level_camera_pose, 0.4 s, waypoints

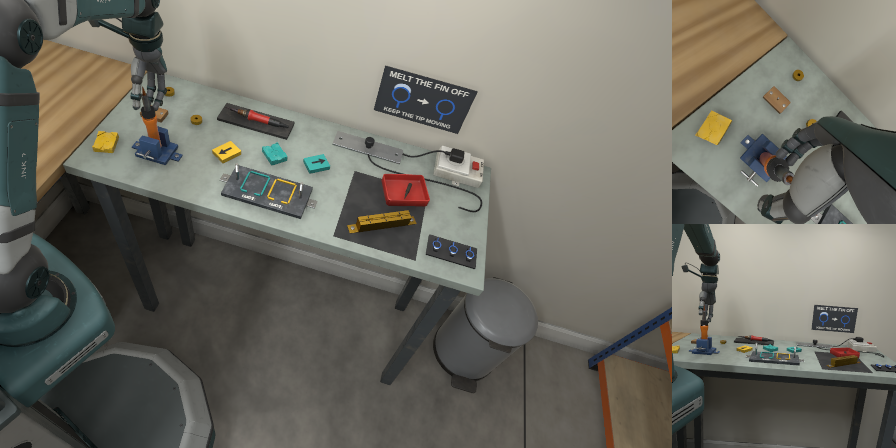R -331 705 829, -15 80 -58, 20 60 77, 49, tips 16 17 124, 24 81 126, 6 83 125. Base. Camera 860, 11 79 60, 99 -14 0
R417676457485580442520560577049t500500500i500500500m500500500 B500500500

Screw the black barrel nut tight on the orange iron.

R416676458444580478574560530047i499498500m500497500
